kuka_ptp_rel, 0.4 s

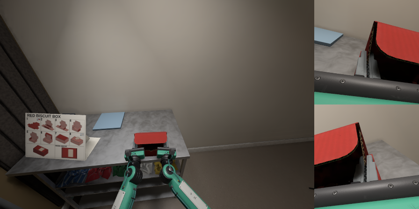R joints 5 12 -37 106 -69 -48 80, 614 -118 963, 99 -13 4, -13 -99 -8, 2. L joints -1 -3 -24 104 -68 -26 65, 626 82 967, 100 1 4, 1 -100 6, 2. Torso joints 726. Base. Camera 143 -10 1540, 85 -9 -52, -11 -99 0

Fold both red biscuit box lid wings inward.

R: GRIP(0.5)
L: PTP_REL {A1 -0.17, A2 -0.13, A3 0.20, A4 -0.10, A5 -0.99, A6 0.51, A7 0.81}
L: GRIP(19.3)
